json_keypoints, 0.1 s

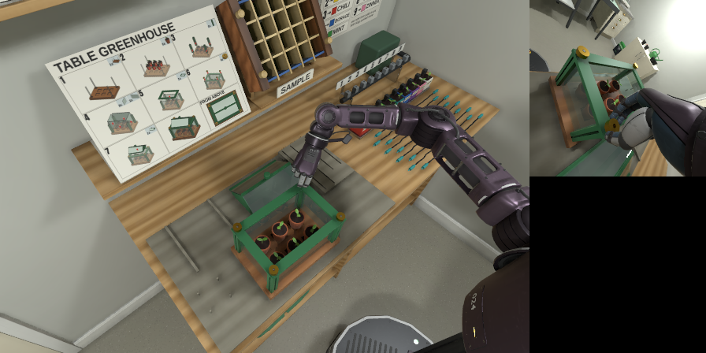R 547 -261 179, 16 -1 -99, 1 100 -1, 17, tips 12 23 104, 20 52 105, 6 52 105, -9 36 47, -18 35 43. Base. Camera 470 301 926, 20 -57 -80, -94 -35 2
{"arm": {"points": [528.1, -260.6, 297.8, 546.7, -279.8, 179.3, 546.9, -243.1, 179.1], "thumb": [12.5, 22.5, 104.3], "index": [20.1, 52.1, 104.8], "middle": [6.0, 51.6, 105.0], "ring": [-8.5, 35.8, 47.2], "little": [-18.3, 35.3, 42.5]}, "base": [0.0, 0.0, 0.000]}

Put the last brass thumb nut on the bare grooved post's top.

{"arm": {"points": [528.5, -261.6, 294.5, 547.2, -273.2, 176.1, 547.3, -251.7, 175.9], "thumb": [12.5, 36.7, 100.3], "index": [19.1, 47.2, 103.3], "middle": [5.2, 41.9, 100.7], "ring": [-8.8, 35.1, 47.1], "little": [-18.0, 35.3, 42.4]}, "base": [-0.2, 0.0, 0.000]}
